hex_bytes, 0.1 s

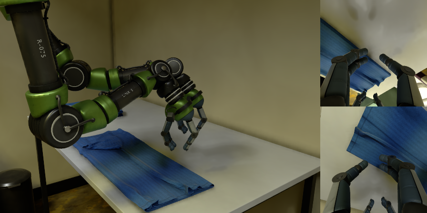R 59 347 878, 1 100 0, -95 1 31, 25, tips 0 -22 145, 12 21 147, -12 21 146. L 112 347 1040, 0 100 0, 95 0 -32, 26, tips 0 22 146, 12 -21 146, -12 -21 146. Base. Camera 475, 0 24 97, 100 1 0

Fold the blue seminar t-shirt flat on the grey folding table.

7FB8047FF800800800CC58008008008008008008008008008067FA800800800800CAB80080080080080080080080080080F89E781
